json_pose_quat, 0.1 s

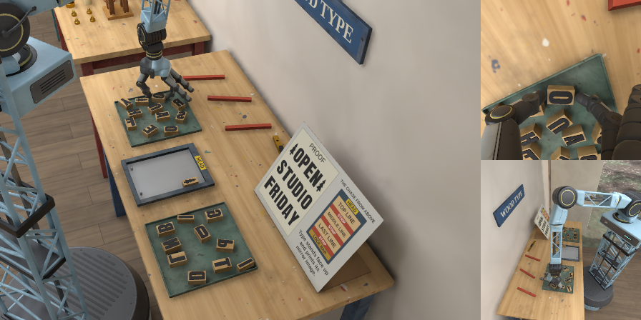R 665 3 894, 1 -3 -100, 41 -91 3, 55, tips 0 -40 176, 30 124 157, 0 38 178, -30 125 157. Base. Camera -603 -1003 2139, 64 31 -71, 49 -87 5
{"arm": {"position": [0.665, 0.003, 0.894], "rotation": [0.015, 0.978, 0.207, 0.000], "gripper": 0.055, "thumb": [0.000, -0.040, 0.176], "index": [0.030, 0.124, 0.157], "middle": [0.000, 0.038, 0.178], "ring": [-0.030, 0.125, 0.157]}, "base": [0.000, 0.000, 0.000]}

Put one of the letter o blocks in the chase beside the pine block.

{"arm": {"position": [0.666, 0.003, 0.891], "rotation": [0.015, 0.978, 0.207, 0.001], "gripper": 0.056, "thumb": [0.000, -0.041, 0.176]}}
